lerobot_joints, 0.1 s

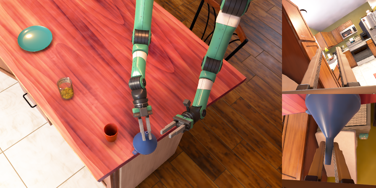R joints -24 29 60 29 -33 -34, 531 106 96, 65 58 -50, -66 75 0, 17. L joints 10 14 60 145 -49 12, 527 185 222, 86 -29 41, -12 -91 -40, 30. Torso joints 421. Base. Camera 1049 264 1355, -48 -19 -86, -47 88 6
{"right_j1.pos": -23.9, "right_j2.pos": 28.7, "right_j3.pos": 60.0, "right_j4.pos": 28.7, "right_j5.pos": -33.1, "right_j6.pos": -33.7, "right_grip.pos": 21, "left_j1.pos": 10.1, "left_j2.pos": 13.8, "left_j3.pos": 60.0, "left_j4.pos": 144.7, "left_j5.pos": -49.1, "left_j6.pos": 11.7, "left_grip.pos": 38, "t1.pos": 420.5, "forward.pos": 0.0, "left.pos": 0.0, "turn_left.pos": 0.0}

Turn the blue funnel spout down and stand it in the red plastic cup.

{"right_j1.pos": -22.2, "right_j2.pos": 25.9, "right_j3.pos": 68.8, "right_j4.pos": 27.4, "right_j5.pos": -38.7, "right_j6.pos": -28.4, "right_grip.pos": 14, "left_j1.pos": 10.1, "left_j2.pos": 13.8, "left_j3.pos": 60.0, "left_j4.pos": 144.7, "left_j5.pos": -49.1, "left_j6.pos": 11.7, "left_grip.pos": 38, "t1.pos": 420.5, "forward.pos": 0.0, "left.pos": 0.2, "turn_left.pos": 0.0}
